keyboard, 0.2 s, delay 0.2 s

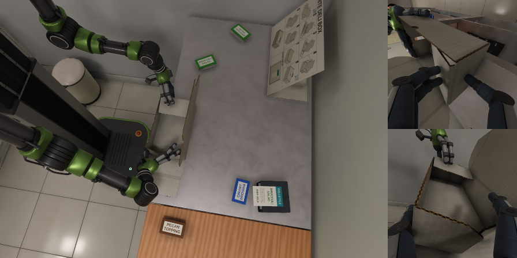R -161 1034 298, 44 22 87, 84 -45 -31, 126, tips 0 -77 145, 12 74 146, -12 93 136. L -121 1010 502, 28 62 -73, 14 72 68, 41, tips 0 31 143, 12 -29 145, -12 -25 144. Base. Camera 1084, -2 94 34, 100 2 0

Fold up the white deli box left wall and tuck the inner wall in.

L> f5 w1 i4 l1 z4 thumb 0 -2 0 index 0 2 0 middle 0 4 0
